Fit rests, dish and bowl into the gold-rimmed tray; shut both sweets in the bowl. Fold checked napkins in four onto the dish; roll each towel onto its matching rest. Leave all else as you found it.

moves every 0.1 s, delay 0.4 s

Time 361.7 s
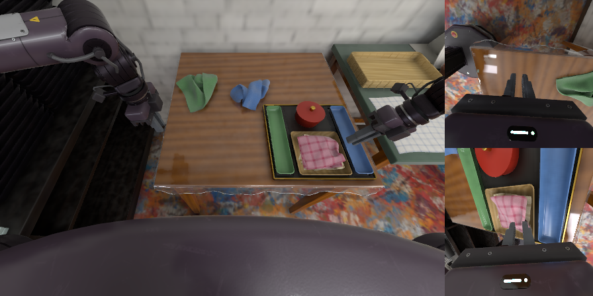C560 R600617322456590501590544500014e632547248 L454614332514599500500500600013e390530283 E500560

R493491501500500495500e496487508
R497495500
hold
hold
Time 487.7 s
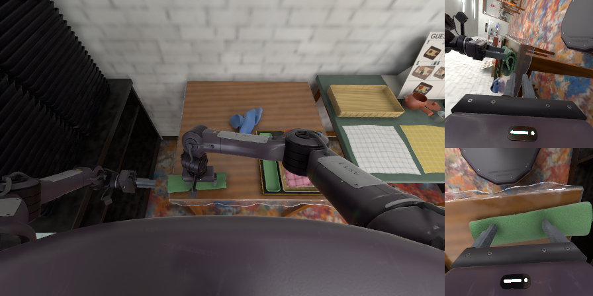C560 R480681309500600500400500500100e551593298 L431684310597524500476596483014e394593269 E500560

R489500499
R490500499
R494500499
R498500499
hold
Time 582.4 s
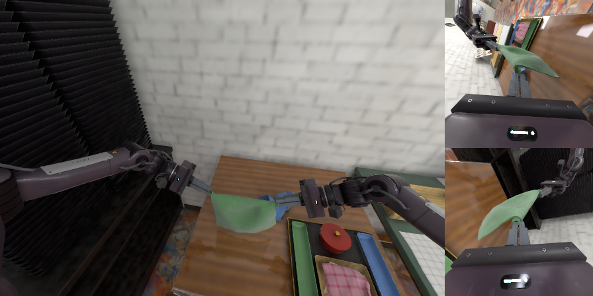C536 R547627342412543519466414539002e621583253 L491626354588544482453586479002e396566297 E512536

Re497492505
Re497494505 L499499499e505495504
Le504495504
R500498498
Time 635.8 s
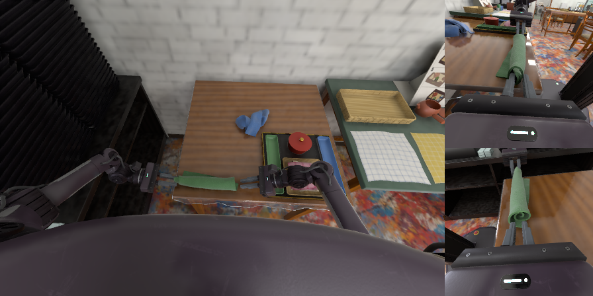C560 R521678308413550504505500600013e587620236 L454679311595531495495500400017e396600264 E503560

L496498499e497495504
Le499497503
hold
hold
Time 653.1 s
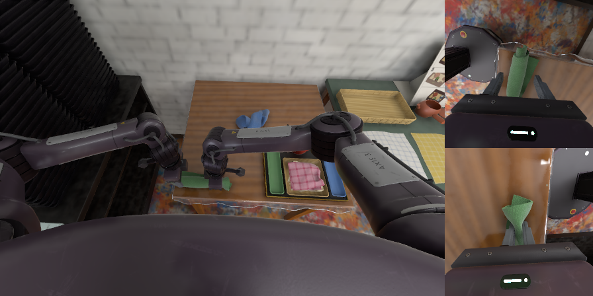C560 R496683310499600500496500400014e563582302 L462670312503600500501500600066e395581285 E503560

L501513499
L501506499
hold
hold
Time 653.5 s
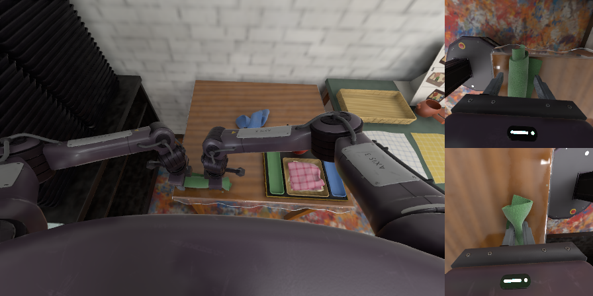C560 R496682310499600500496500400014e563582302 L462680312500600500509500600066e398584286 E503560

hold
hold
L500499500
L500500500
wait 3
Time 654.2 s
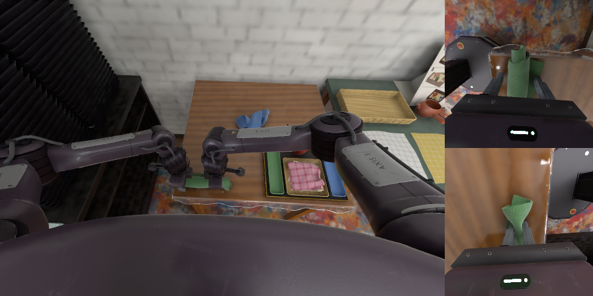C560 R496682310499600500496500400014e563582302 L463682312500600500509500600066e399585286 E503560

L501499499500500500460
hold
hold
hold
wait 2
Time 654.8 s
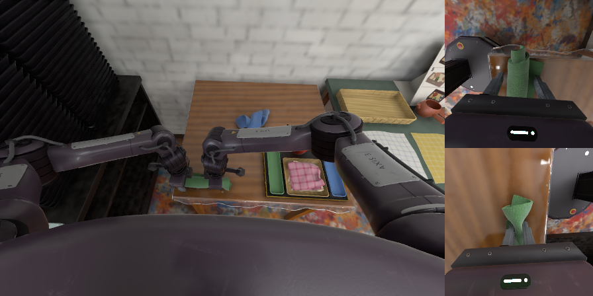C560 R496682310499600500496500400014e563582302 L462682312500600500509500600066e399585286 E503560

L500499500500500500496
hold
hold
hold
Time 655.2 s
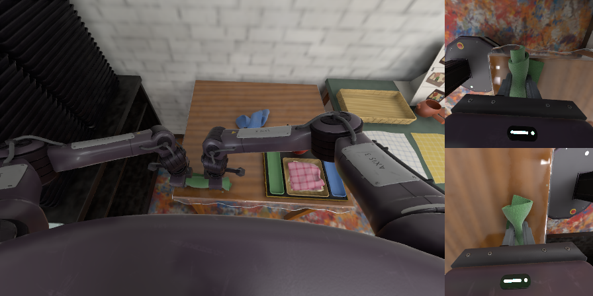C560 R496682310499600500496500400014e563582302 L462682312500600500509500600026e399585286 E503560

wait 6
L501500499501500500497
hold
L501499499500500501500
L500499499
L500500499500500500497
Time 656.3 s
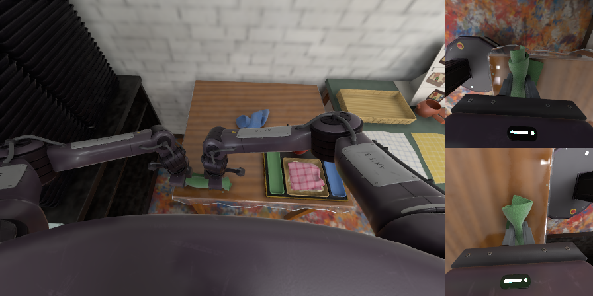C560 R496682310499600500496500400014e563582302 L462682312500600500509500600025e399585286 E503560

L501500499
L501500499500500500497
hold
hold
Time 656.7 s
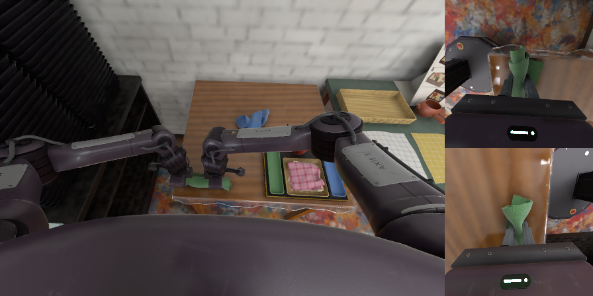C560 R496682310499600500496500400014e563582302 L462682312500600500509500600021e399585286 E503560

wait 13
R501492500 L501493499500499500500
R501484501 L501485499
R502476501 L502477500500498500497
R503472502500499500500e504483506 L504472500500496500500e499486508
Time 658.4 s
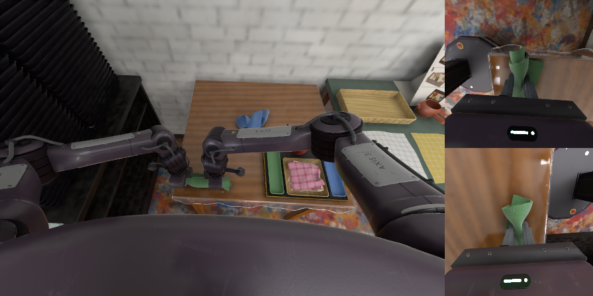C560 R496682310499600500496500400014e563582302 L462682312500600500509500600020e399585286 E503560

R505471506500495500500 L506471499500492501500e502480514
R508473511500490500500e504476507 L509473499500489501500e505480517
R509478514500487500500e503473508 L511478499500487500500e507483515
R510482516500486500500e503477506 L511484499500487500500e507486513
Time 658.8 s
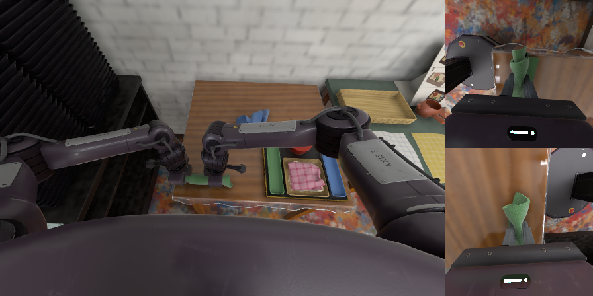C560 R496675310499600500496500400014e565579302 L463675312500600500506500600020e398583286 E503560

R510485516500485500500 L511486498500486500500e509489512
R509487515500485500500 L513487498500485500500e510488513
R509490515500485500500 L514489499499485500500e513488514
R509492516500485500500 L515491499499485500500e515489514
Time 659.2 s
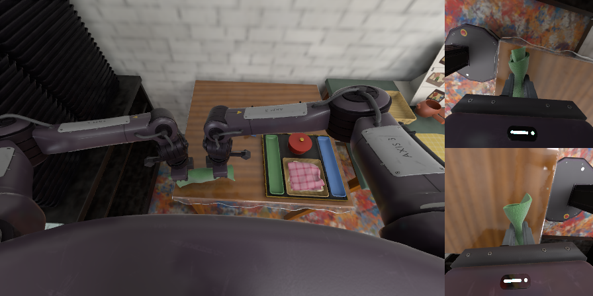C560 R499664316499600500511500401014e567569306 L467664312500600501489499599019e399575292 E503560

R508494516500485500500 L516494500500485501500e515491514
R508496516500485500500 L517496500500484500500e518490514
R508497516500484500500 L517497500500484500500e517490513
R507497516501484500500 L517497500500485500497e518491512
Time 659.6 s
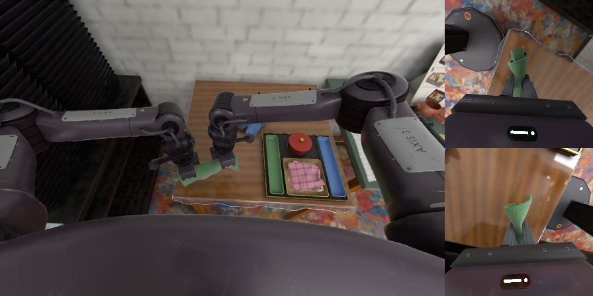C560 R503659323500600500534500406014e569562307 L472659312500600500467500594018e403570297 E503560

R507498515501484500500 L517498501500485500500e518492511
R507498515500485500500 L517498501500484500500e519490511
R507498515500485500500 L518498501501484500497e519492510
R507498514500484500497 L519498502501485500500e520494509
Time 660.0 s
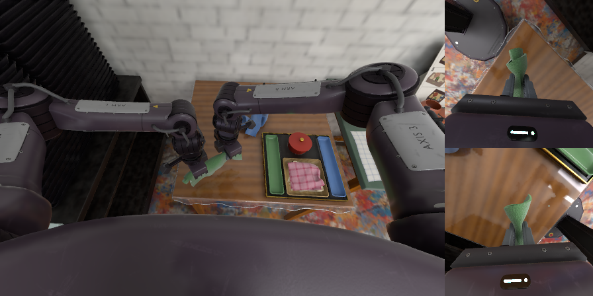C560 R506658330500600499555500416014e569558307 L479658312500600500446500584017e410565303 E503560

R506498514501484500500 L519499502500485500497e520496508
R505499513501485500500 L520499503500484500500
R505500512500485500500 L520499503500484500500
R505499513500484500500e495501500 L520499503500485500500
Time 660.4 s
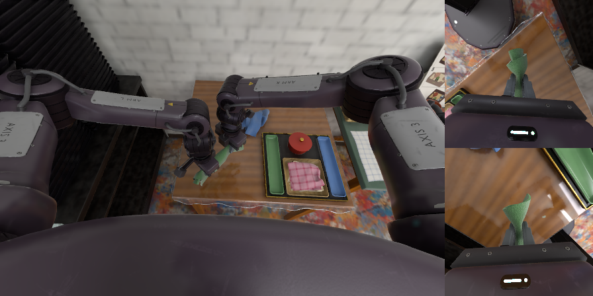C560 R509657337500600499573500432014e569555307 L487657313500600500427500569013e418561308 E503560

R505499512500484500500 L520499503500485500500
R504499511500485500500 L520500503500484500500
R504499511501484500500 L521499504501484500500
R504499511501484500500 L520499504501485500500
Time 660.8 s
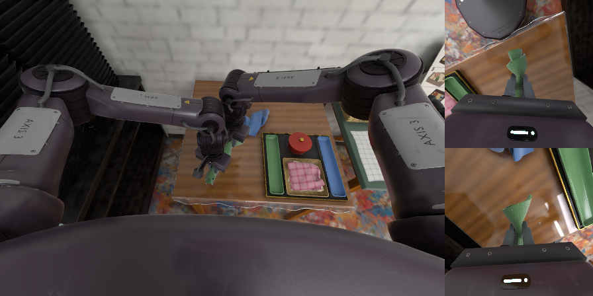C560 R511657344500600500587500451013e567553308 L495657315500600500413500549012e426561310 E503560

R503499509500484500500 L520499505500485499500
R502499508500486500500 L516500504500488499500
R502499505500491500500 L508500501500494500500
hold
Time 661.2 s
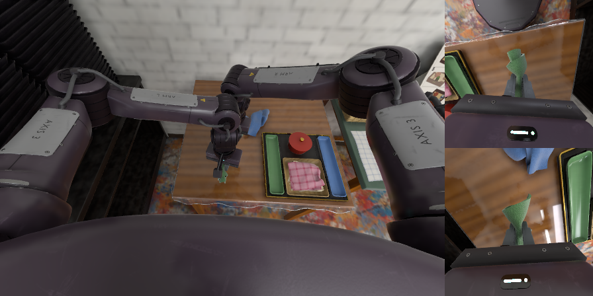C560 R513657349500600500596500473013e565552308 L504657317499600500404499527012e435564312 E503560

R500499499
hold
hold
hold
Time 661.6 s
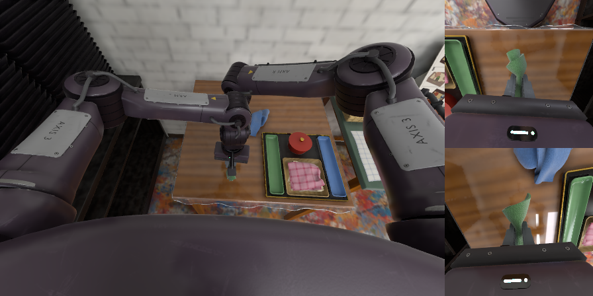C560 R514657352500600499599500490013e562551308 L510657318500600500401500514012e440566312 E503560

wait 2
Le503495501
Le506485503
Le508478504
Le508477503
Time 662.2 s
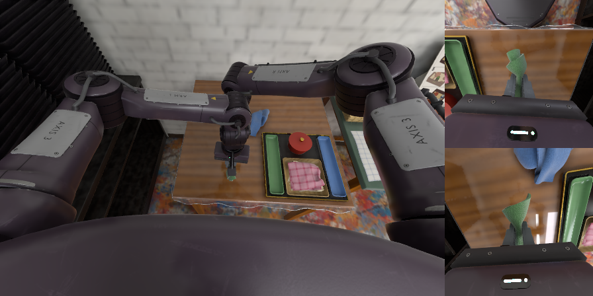C560 R514657352500600500599500490013e562551308 L510657318500600500401500514012e440566312 E503560

Le509476502
Le511477502
L499499499
hold
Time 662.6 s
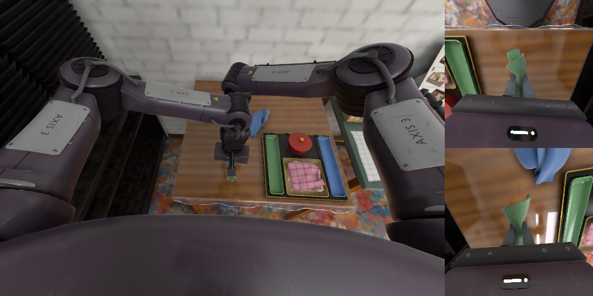C560 R514658352500600500599500490013e562552308 L510658318500600500401500514012e443558313 E503560

hold
hold
B500498501
B499490503
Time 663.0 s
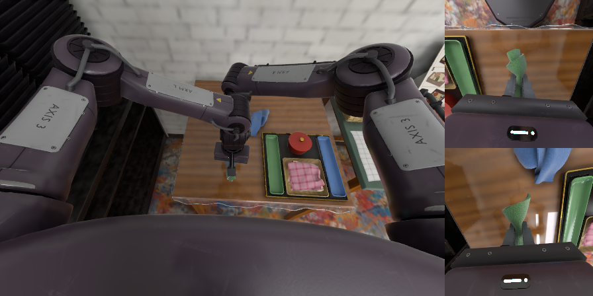C560 R514657352500600500599500490013e562552308 L509657318500600500401500514012e446552314 E503560

B499476506
B498462510
B498453513
B497448514
B497448514
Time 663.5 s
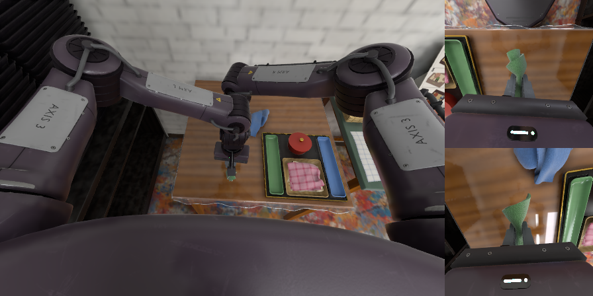C560 R514657352500600500599500490013e564551308 L510657318500600500401500514012e447552314 E503560

B498454513
B499465510
B499478506
B499491503
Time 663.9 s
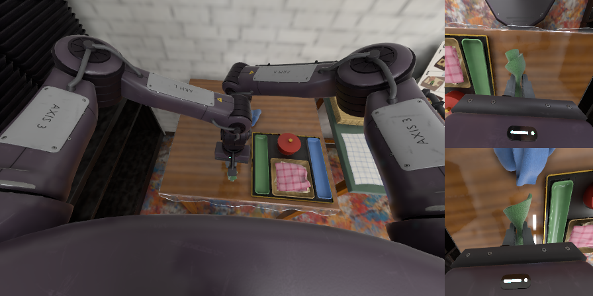C560 R514657352500600500599500490013e564551308 L510657318500600500401500514012e447552313 E503560

hold
hold
hold
hold
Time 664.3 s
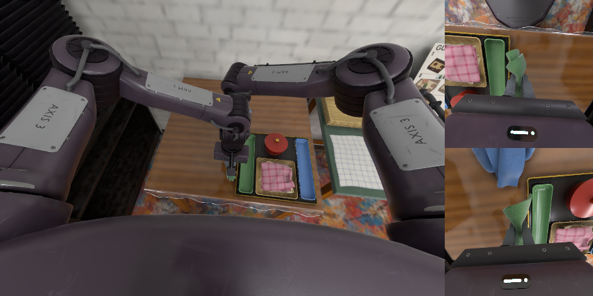C560 R513657352500600500599500490013e560552308 L508657318500600500401500514012e443552314 E503560

hold
hold
hold
hold
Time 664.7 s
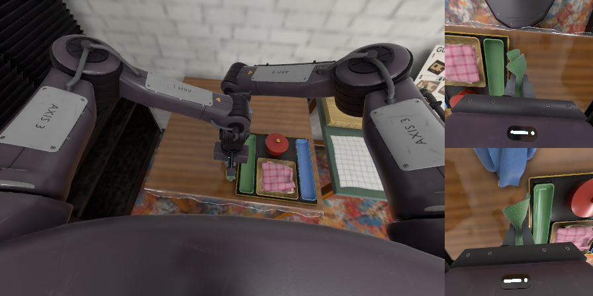C560 R514657352500600500599500490013e563551308 L510657318500600500401500514012e446552314 E503560

hold
hold
hold
hold
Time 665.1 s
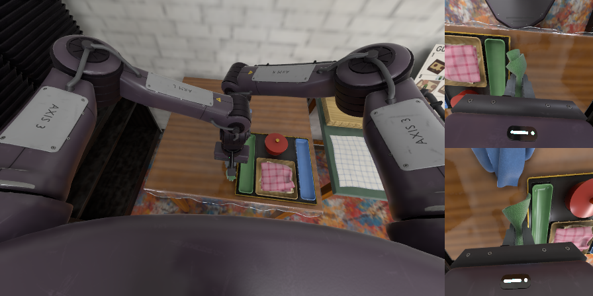C560 R514657352500600500599500490013e562551308 L509657318500600500401500514012e445552314 E503560

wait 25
R501501499500500500500 L501502499501500500500
R503504498499500500500 L503505500502500500500e503511500
R504507498498501500500 L505507500502501500500e501515499
R505508498497501500500 L506508500503501499500e503514499
R505508498497500501500 L506510500503500499500e505512499
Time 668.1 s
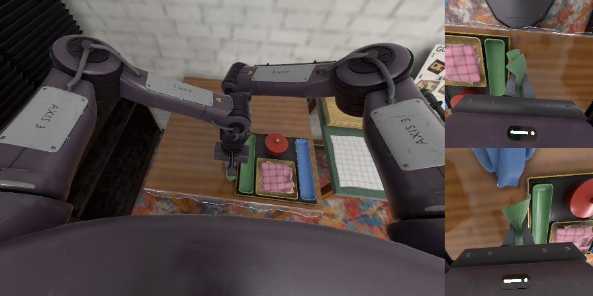C560 R514657352500600500599500490013e562551308 L509657318500600500401500514012e445552314 E503560

R506509497498501501500 L506511499503500500500e505513499
R507508499499501500500 L508508500e506514498
R507509498499500500500 L508508500502501500500e506512498
R507508498499500500500 L507509499e507510498
